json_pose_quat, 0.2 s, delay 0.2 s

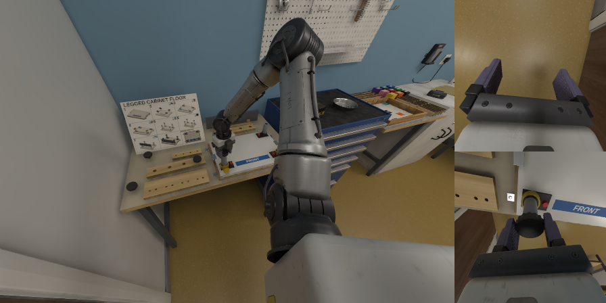R 230 -605 978, 0 1 -100, -74 -68 -1, 46. L 74 360 392, -31 44 -84, 93 31 -19, 94. Base. Head -85 44. Camera 167 -82 1491, 6 -72 -69, -100 -9 0
{"right": {"position": [0.230, -0.605, 0.978], "rotation": [0.004, -0.916, 0.402, 0.001], "gripper": 0.046}, "left": {"position": [0.074, 0.360, 0.392], "rotation": [0.267, -0.581, -0.764, -0.082], "gripper": 0.094}, "base": [0.000, 0.000, 0.000], "head": [-1.482, 0.768]}

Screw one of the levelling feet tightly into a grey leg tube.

{"right": {"position": [0.229, -0.607, 0.976], "rotation": [-0.003, -0.621, 0.784, -0.001], "gripper": 0.040}, "head": [-1.480, 0.769]}
